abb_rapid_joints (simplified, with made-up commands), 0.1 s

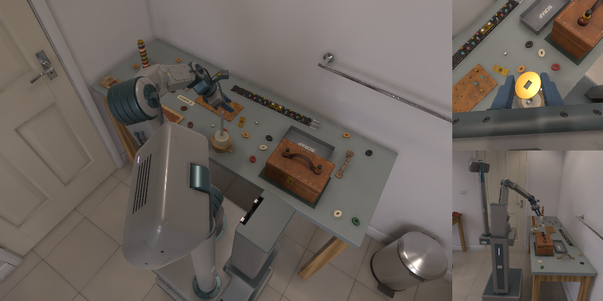R joints -12 26 -72 120 -19 42 -92, 238 -396 267, -41 -47 -78, -76 66 0, 38. Torso joints 527. Base. Camera -203 275 1118, 31 -47 -82, -81 -59 3
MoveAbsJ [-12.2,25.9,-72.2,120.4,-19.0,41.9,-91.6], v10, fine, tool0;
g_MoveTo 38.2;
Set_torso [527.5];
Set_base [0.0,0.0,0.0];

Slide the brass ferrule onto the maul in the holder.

MoveAbsJ [-12.7,26.8,-71.8,119.8,-17.8,43.5,-90.2], v40, fine, tool0;
g_MoveTo 29.0;
